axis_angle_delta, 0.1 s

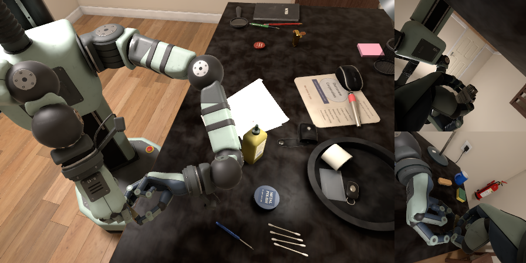R 519 89 160, 0 0 -100, 100 7 0, 0, tips 14 31 90, 16 44 92, 6 36 55, -9 34 49. L 524 102 140, 39 -92 1, 92 39 0, 31, tips 13 -18 104, 20 -61 105, 6 -61 105, -9 -36 47. Camera 739 178 603, -56 22 -80, 47 88 -9

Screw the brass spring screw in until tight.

right position: 0.0 -0.1 -0.1; rotation: -0.03 0.07 1.00 1.0; thumb: 0.0 -0.1 0.0; index: 0.0 0.1 0.0; middle: 0.0 0.0 0.0; ring: 0.0 0.0 0.1
left position: 0.1 -0.3 0.0; rotation: 0.89 0.45 -0.11 0.1; gripper: 1.6; thumb: 0.2 -2.6 -0.8; index: -0.1 1.3 -0.3; middle: -0.1 1.4 -0.4; ring: 0.0 0.0 0.1
